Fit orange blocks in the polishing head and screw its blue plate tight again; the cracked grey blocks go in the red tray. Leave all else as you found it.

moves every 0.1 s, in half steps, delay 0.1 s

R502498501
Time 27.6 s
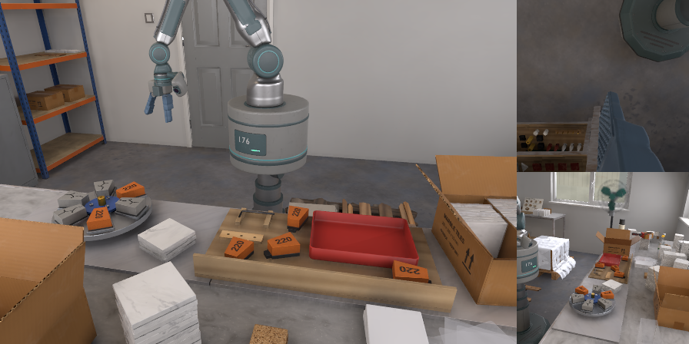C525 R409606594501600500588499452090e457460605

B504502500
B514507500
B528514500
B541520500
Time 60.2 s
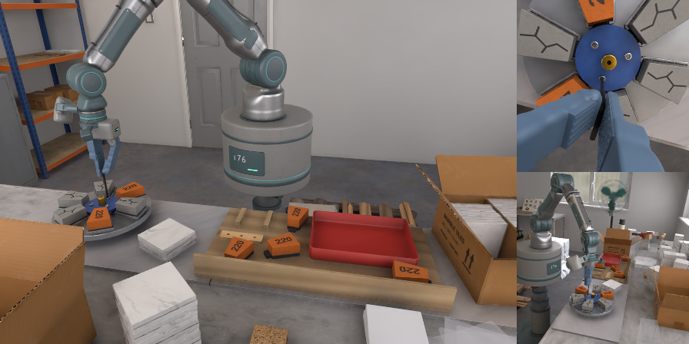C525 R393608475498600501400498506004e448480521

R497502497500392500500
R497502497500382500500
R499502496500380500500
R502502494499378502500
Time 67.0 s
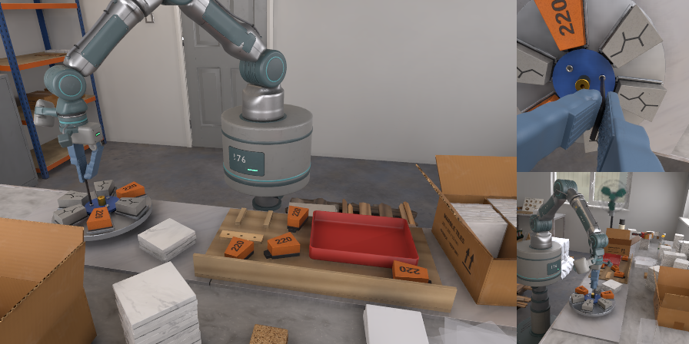C525 R385608466499600502402498518004e444487516

hold
hold
R502502501500474500500
R500500500500444500500
R498500499502412501500
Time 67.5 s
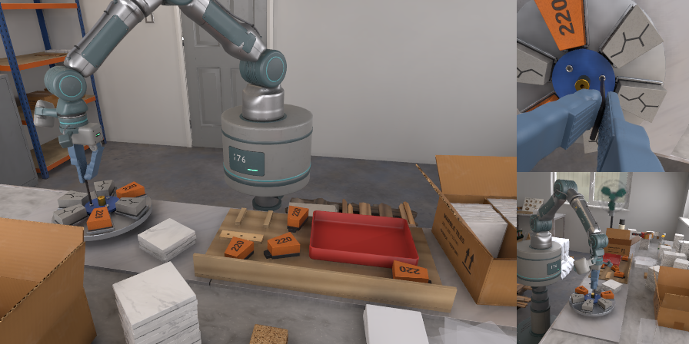C525 R385608466498600502400498507004e444487516

R499500498502392501500
R499500498500382500500
R499500496500380500500
R499500496500380500500
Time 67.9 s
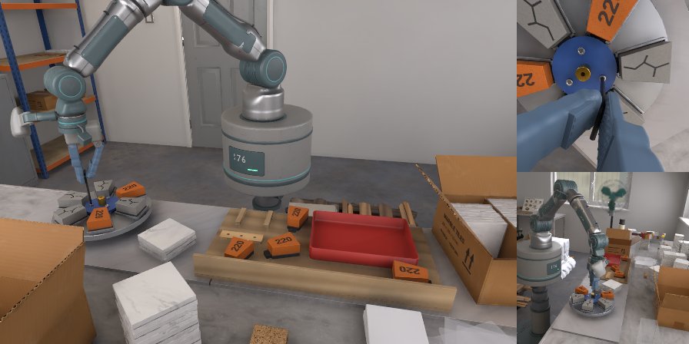C525 R384608465498600501421499439004e444487516

R502500494499378502500
R503500495499378502500
R503500495499378502500
R505500495502380501500
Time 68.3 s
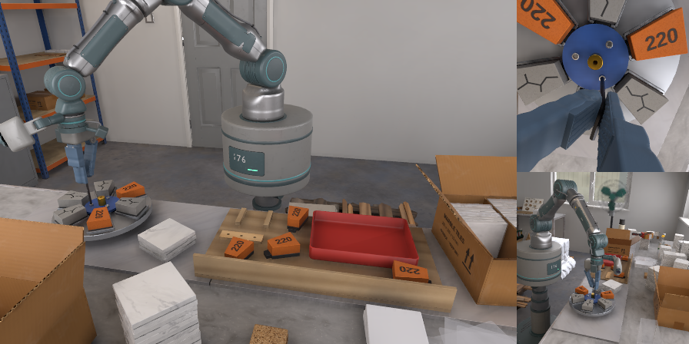C525 R384608463497600498493498400004e444487516

R507500496502380501500
R509500496502380501500
R509500496500378500500
R509500498500378500500
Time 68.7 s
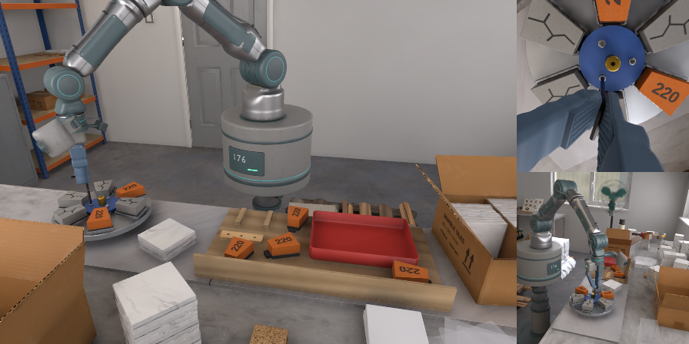C525 R385608462499600497568499427004e444487516

R510500501502380501500
R510500501502380501500
R510500503502380501500
R509500504502378501500
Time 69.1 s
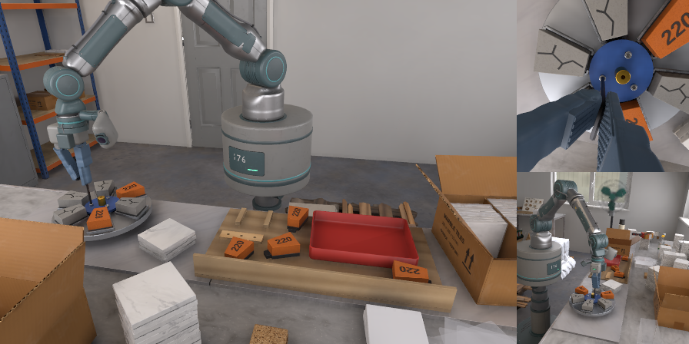C525 R386608462502600498600498502004e443488516

R509500506502378501500
R509500506502380501500
R506500508502380501500
R506500508502380501500
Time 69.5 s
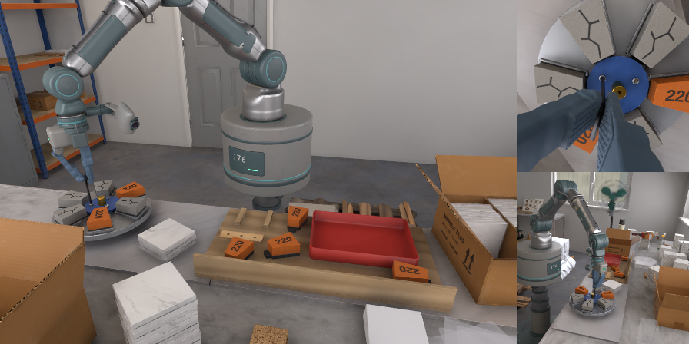C525 R387608463503600499566498575004e444488516

R504500509502378501500
R502500509502378501500
R500500508501386502500
R501500504499426502500
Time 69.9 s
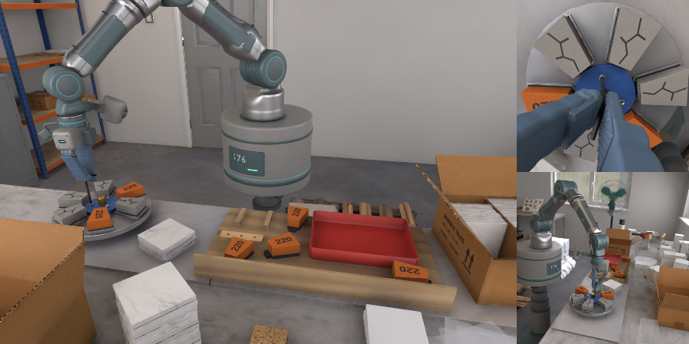C525 R387608464503600502489498599004e444488516

R503500503499468502500
hold
hold
R502488501
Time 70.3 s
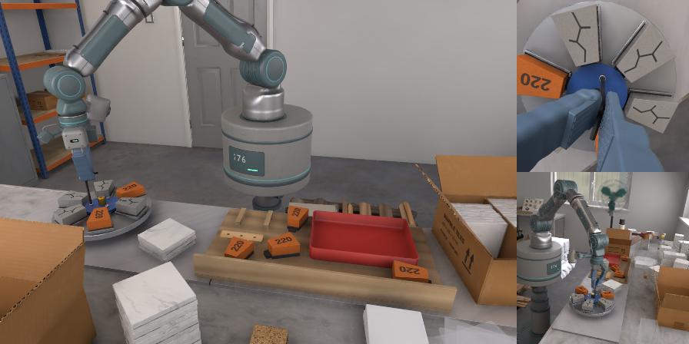C525 R387608465502600502466498594004e444487516

R504476499
R519464497500502500500
R541464494500504500500
R578476488500510500500
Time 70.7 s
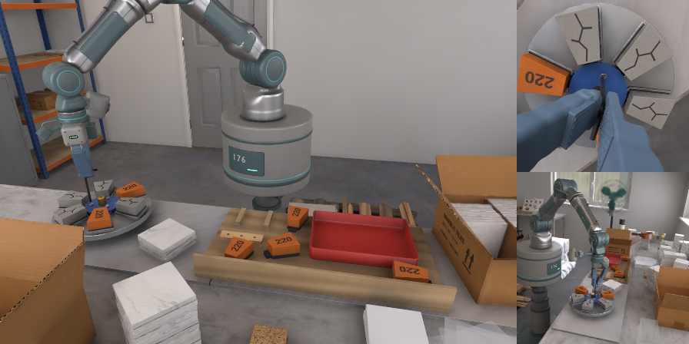C525 R389603464502600502467499595004e447484517

R609488479501516498500
R629496474501518498500
R631498473501518498500
R631498475501518498500
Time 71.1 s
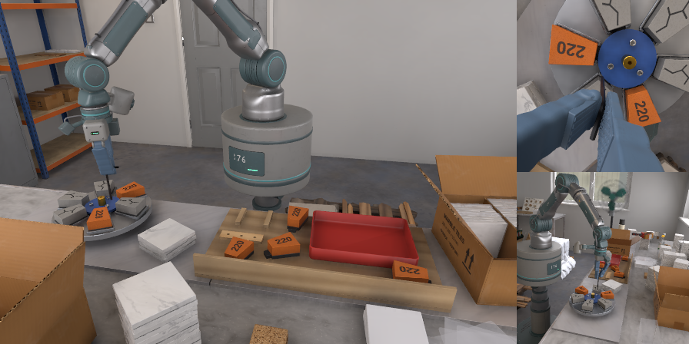C525 R410601460502600502477498597004e459476515

R630498477501520498500
R631498475499520498500
R631498475499520498500
R631496475499518498500
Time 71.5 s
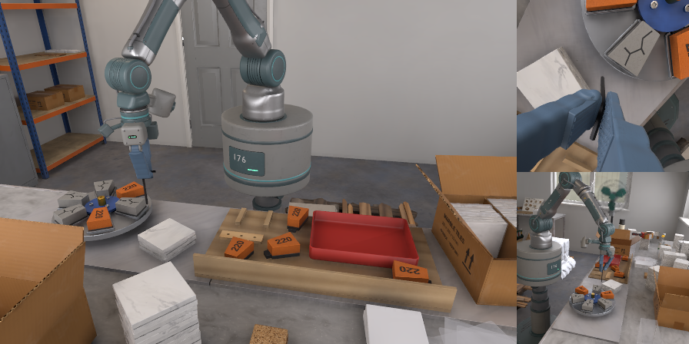C525 R436602454502600502491498600004e472471513

R631496475501518498500
R631498475501518498500
R631498475501520498500
R629498474499520498500
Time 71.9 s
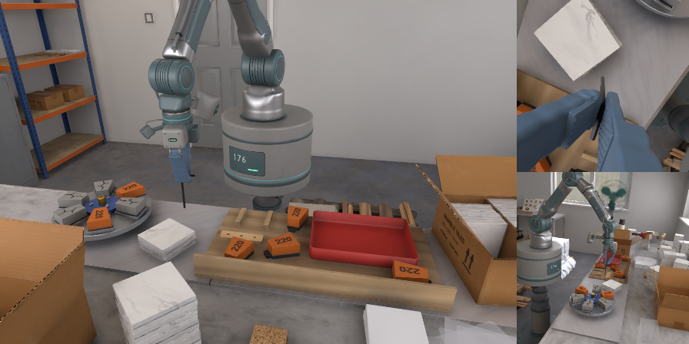C525 R461602449502600502504497600004e485469511

R626500476499518498500
R615516479499516498500
R598534481499512498500
R568548487
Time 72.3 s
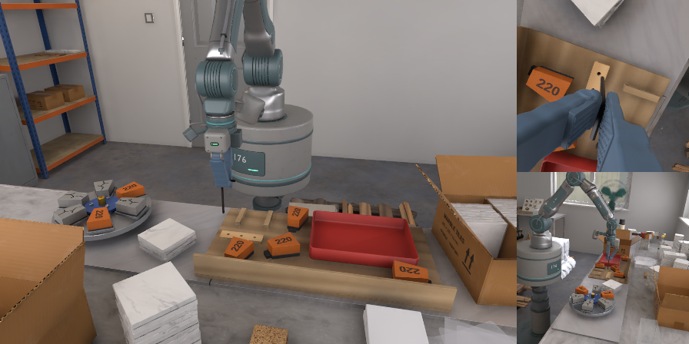C525 R485604444502600502517498599004e495470507

R537548493499502498500
R513530499
hold
hold
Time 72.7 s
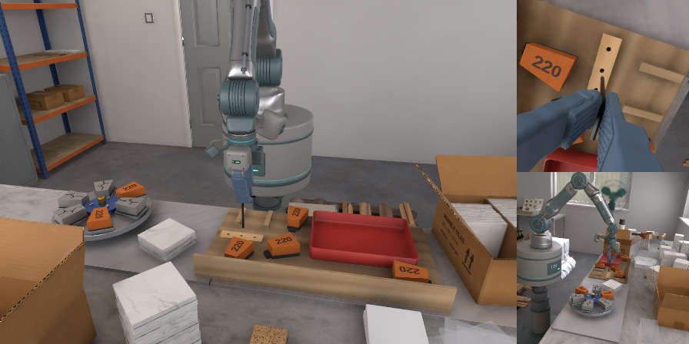C525 R493612442503600501519498598004e497474503

hold
R500498500
R496506501
R492518500
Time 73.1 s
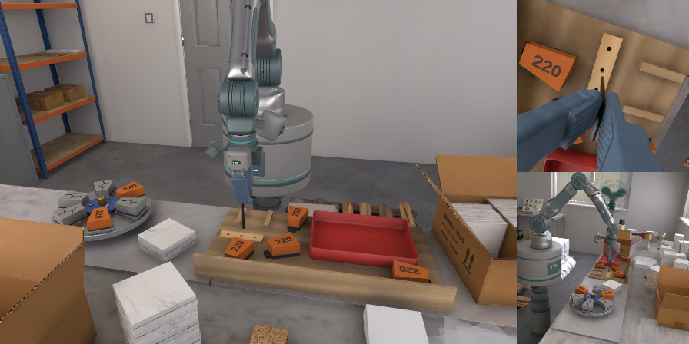C525 R493612442503600501518498598004e497474502

R489524501
R493520502
R497512503
R501506504
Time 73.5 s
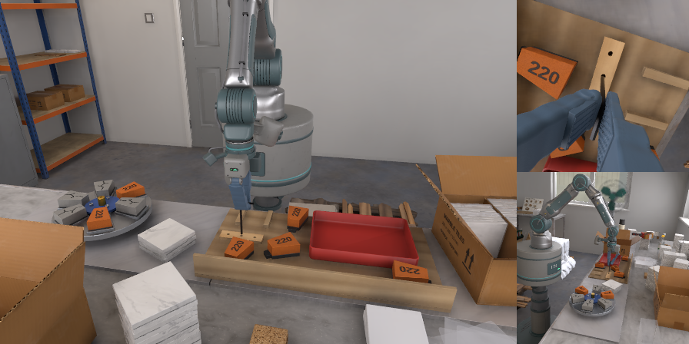C525 R491616442503600501518498598004e496477500

R501506502
R499506502
R499506502
hold
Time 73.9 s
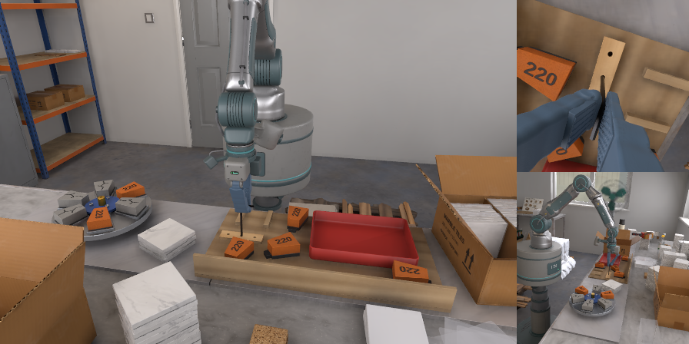C525 R491618442503600501518498598004e496478499

hold
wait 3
R497496503
hold
hold
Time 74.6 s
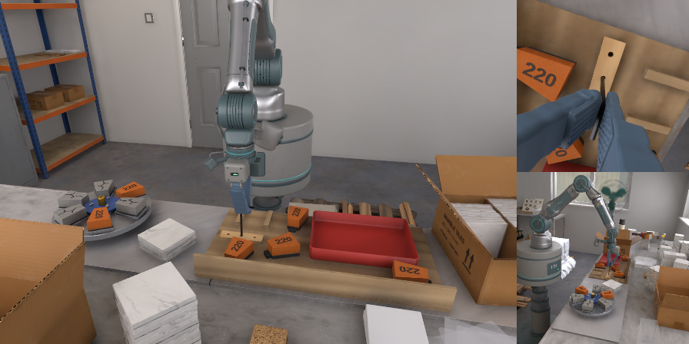C525 R491618442503600501518498598004e496477499

R497498503
hold
hold
R506500502502500509500
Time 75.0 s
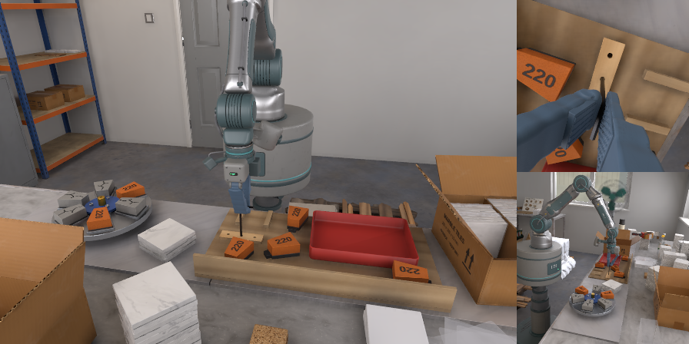C525 R491618442503600501518498598004e496477499

R511504499503500519500
R517504498505500526500
R516504500504500526510
R510500501502500517500
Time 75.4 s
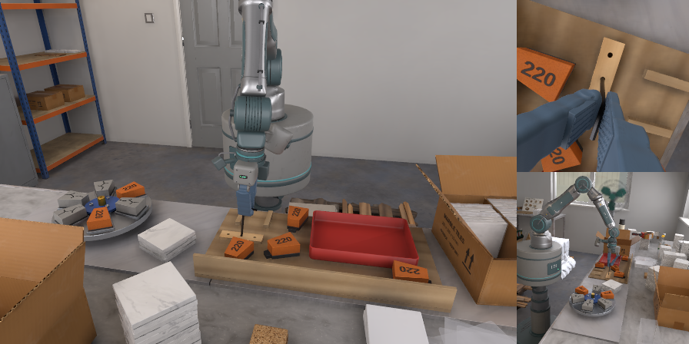C525 R493619442490599504519498598004e500479497

hold
hold
hold
hold
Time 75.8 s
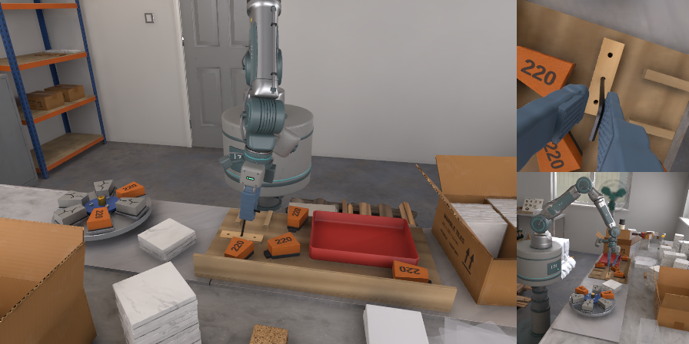C525 R494620441485599505519498598016e504480497

R503482505
R504466507
R500440506
R490428506500502500500
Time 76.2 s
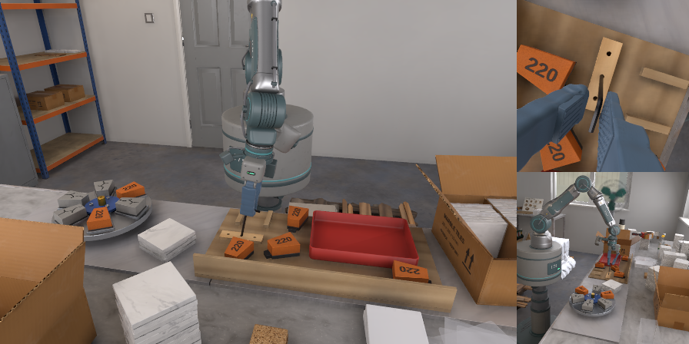C525 R495614442485599505518498598016e504476500

R456424503498516499500
R420436506499532498540
R387460505497552497540
R372484505494564498540
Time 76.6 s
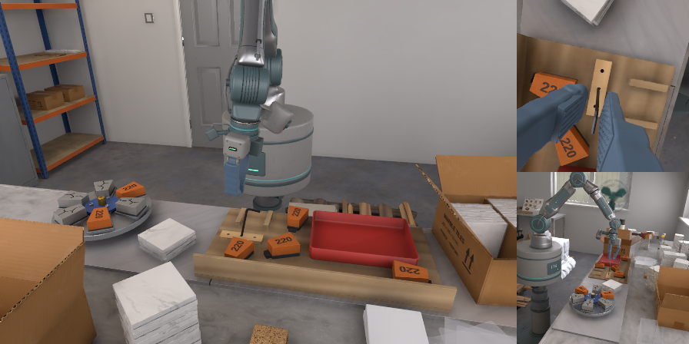C525 R481601443488599506538499593035e497470507

R366498508494572498527
R366498508494572498500
R364496507494572498500
R364498505494572500500
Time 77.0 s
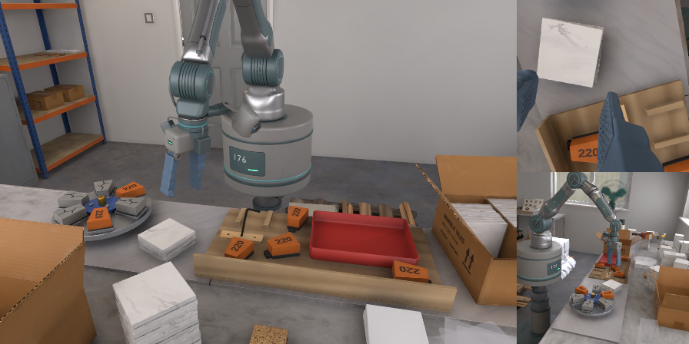C525 R458601443492599507573501568062e486472507

R364498505494572500500
R366498506492572500500
R366498506492572498500
R368498506494572498500
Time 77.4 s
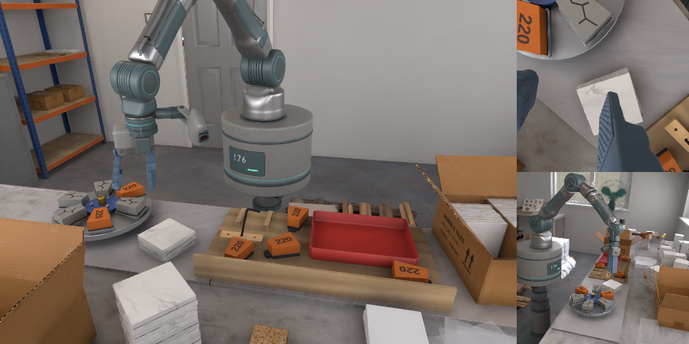C525 R431601445497600506597502523062e471477507

R367498504494570500500
R368498504494570500500
R372508505494566500500
R379524503494558500500
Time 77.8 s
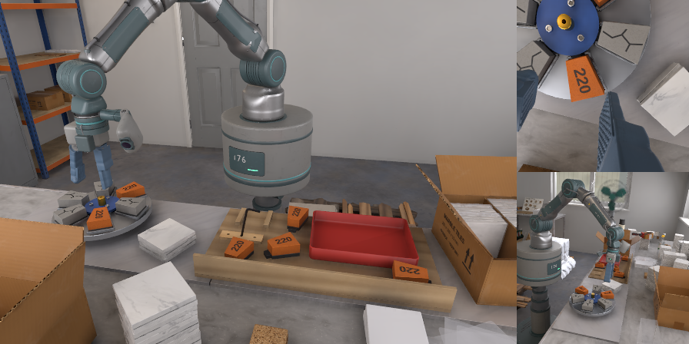C525 R404602445501600503597500474062e456485507

R402548503496542501500
R427566503498526501500
R454570502
R473558499
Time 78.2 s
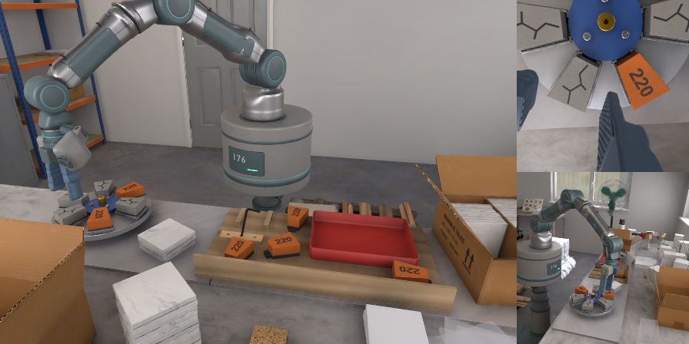C525 R385612446502600501586499449062e443499506

R490532499
R500510500
R504498501498500501500
R504498501
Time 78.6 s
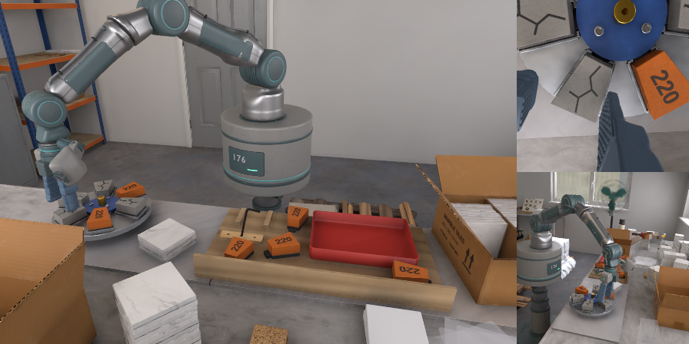C525 R382618446501600500586499449062e440505505

hold
R502506501
R504520499
R504532499500498500500
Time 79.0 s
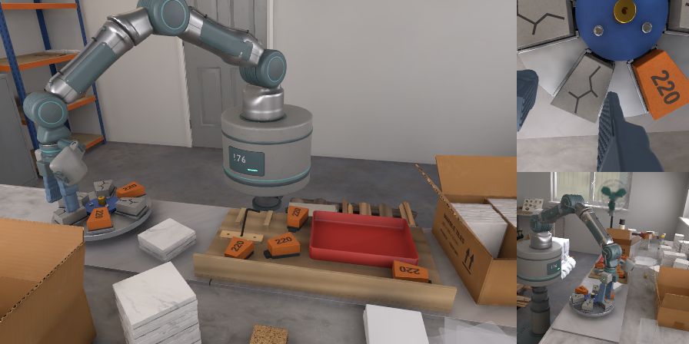C525 R382620446501600500586499449062e439506505

R504534499
R502528501
R501524504
R501516504
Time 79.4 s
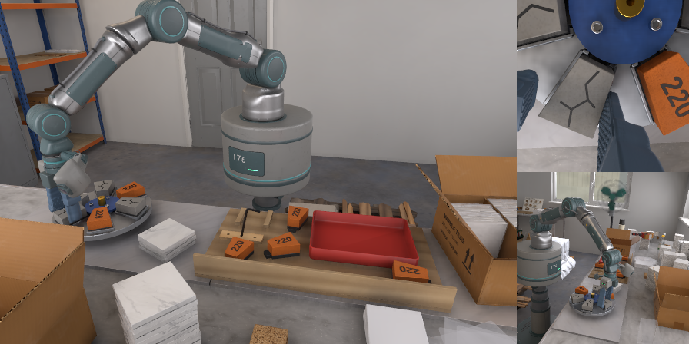C525 R382627446501600500586499450062e438510503

R501506502
hold
hold
R502496501500500500460
R502496501500500500460
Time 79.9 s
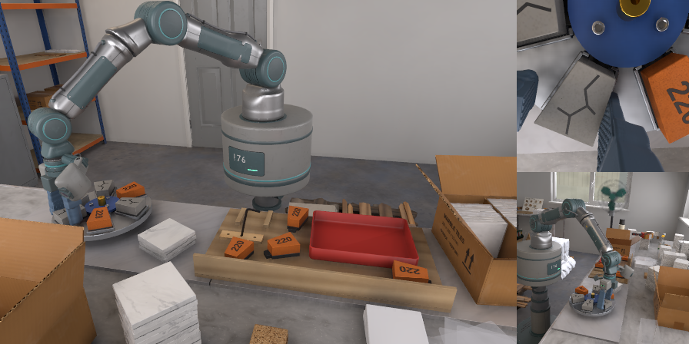C525 R382628446501600500586499450062e438511503

R502498501500500500460
R501498502499500502460
R501498502500500500490
R501498502500500500490
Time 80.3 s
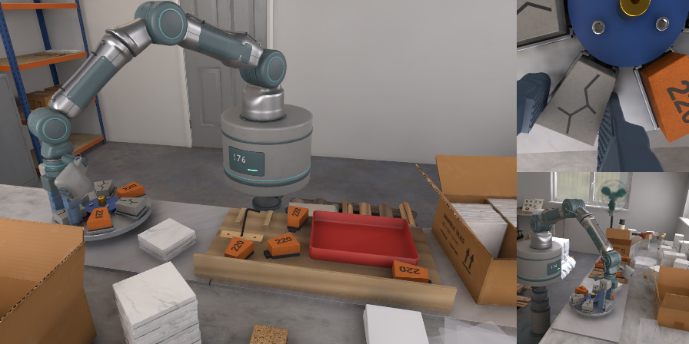C525 R382628446501600500586499449051e438511503

R501498502500500500490
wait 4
R501496502495500505500
R503492503489500510500
R503490503486500513500
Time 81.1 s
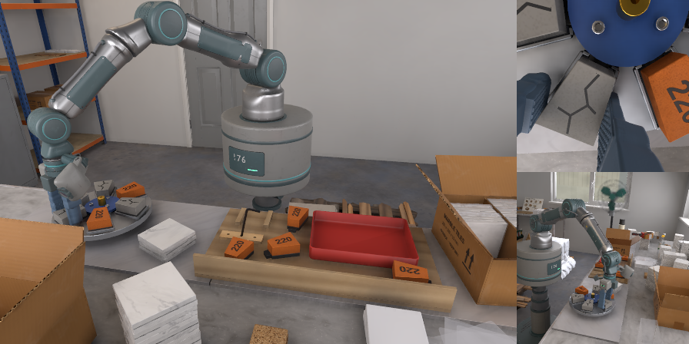C525 R382628446501600499586499449051e438510503

R501490502489500511500
R499490498492500508500
R495492495494500507500
R492492492
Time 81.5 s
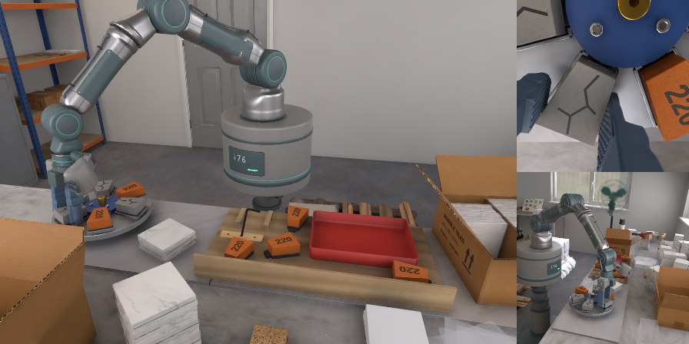C525 R382627446494599490586501449051e440504506

R492490490497498505500
R492484490
R495474495502500501500
R497462497507500496500
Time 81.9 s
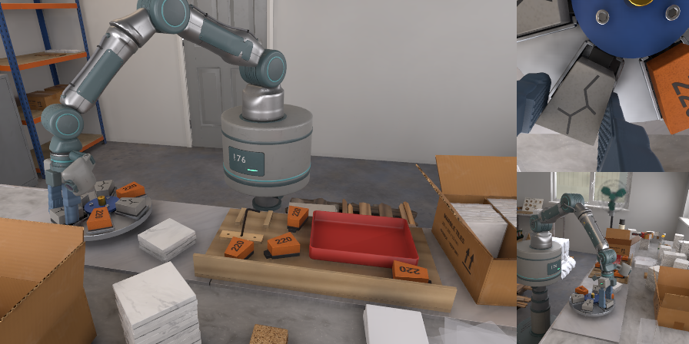C525 R380626444491599489586502449051e440503506

R499458496510500492500
R501468498
hold
hold
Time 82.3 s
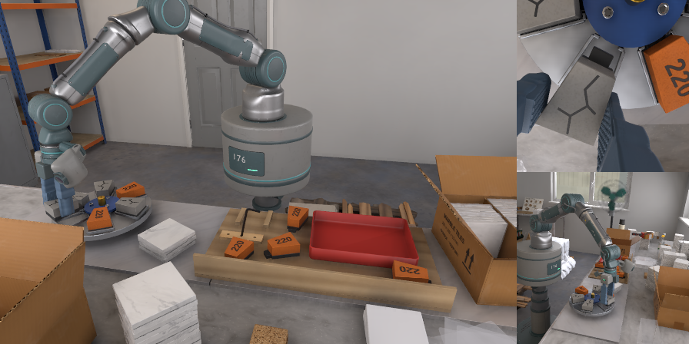C525 R380620444495600494586501449051e440504505

hold
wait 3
R504496499
R507496498
hold
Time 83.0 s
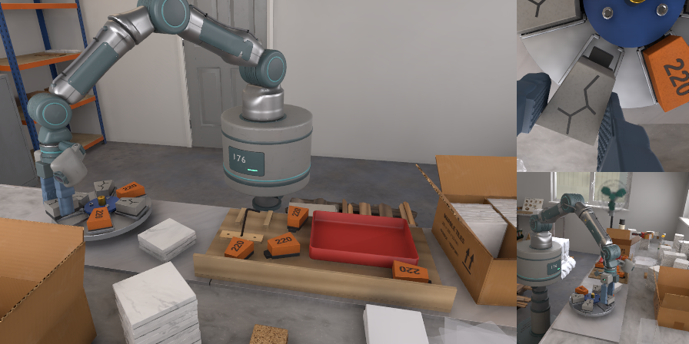C525 R380620443495600494586501449051e440504505

hold
hold
R512470501
R527442501
R552414497500504500500
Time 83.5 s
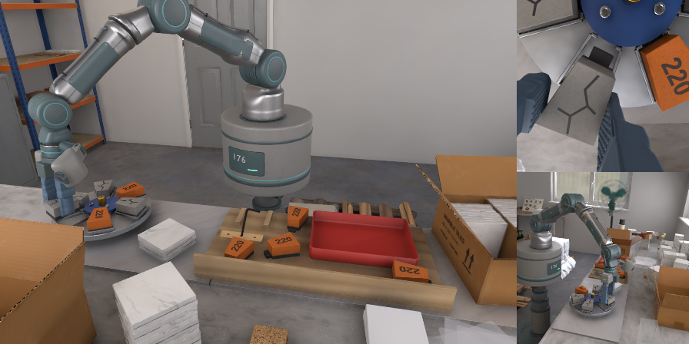C525 R381617443495600493586501449051e442500506

R576412495501508498500
R604432490501514498500
R625460490502520499500
R637484489502526499500
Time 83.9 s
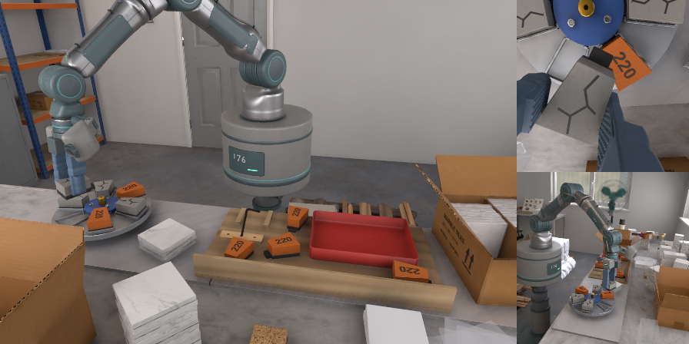C525 R394603442495600493583500445051e451489508

R638492487501528496500
R637496489501526496500
R637496489501526496500
R637496489501526498500
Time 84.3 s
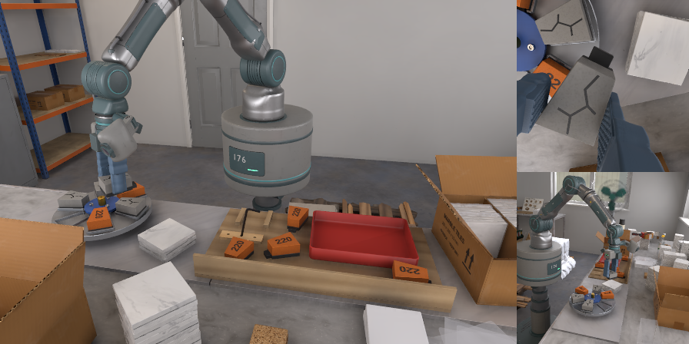C525 R424602439495600496570500429051e468478507

R637496489501526496500
R636496488499526496500
R635498490501528496500
R635498490501528496500
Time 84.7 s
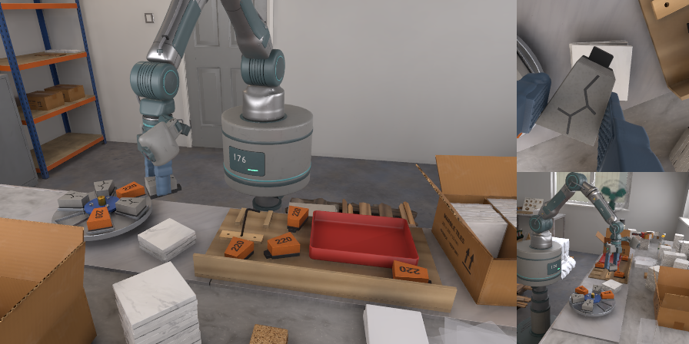C525 R451601436496600497556500417051e481474506

R637498489501526496500
R636496488499526496500
R635496490501526498500
R635496490501526496500
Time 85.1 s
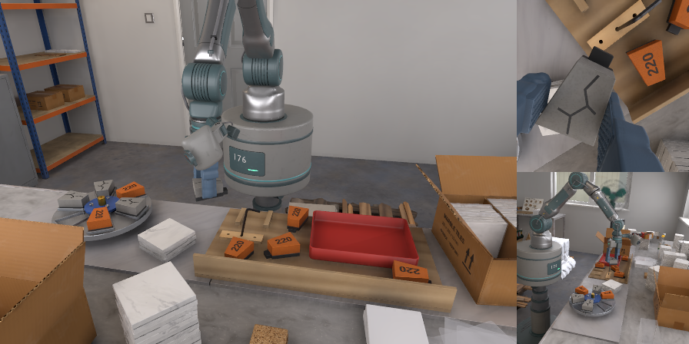C525 R475602433497600498541500409051e491473505

R636496488501526496500
R635496490501528496500
R635496490501528496500
R635496490499526496500
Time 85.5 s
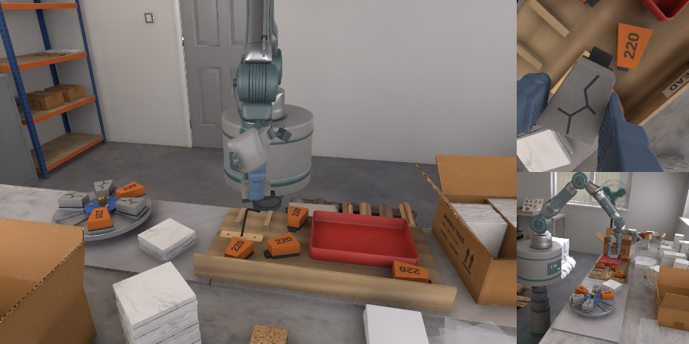C525 R506602430498600500521500402051e507474502

R633500490499526496500
R624516492501524496500
R612536490501520496500
R589562493501512498500
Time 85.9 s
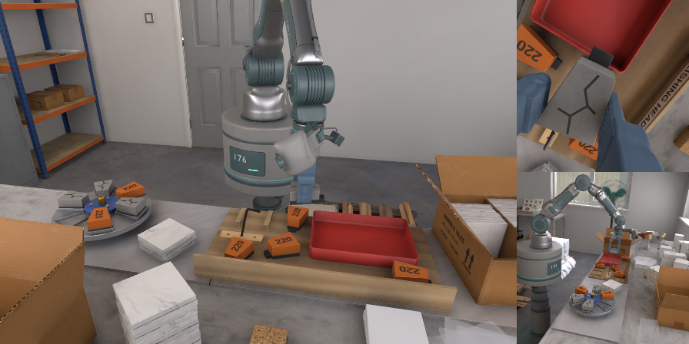C525 R531604428499600500503500400051e519479499

R566574495499506498500
R542572499
R527558499
R512532501
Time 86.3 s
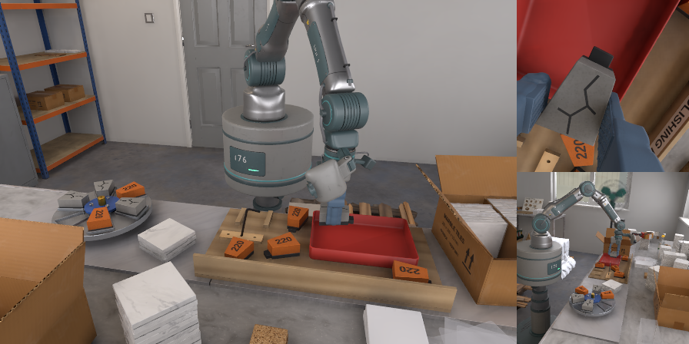C525 R544617426500600500499500400051e525486494

R504510501500500500500
hold
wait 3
R497496503
R495496505
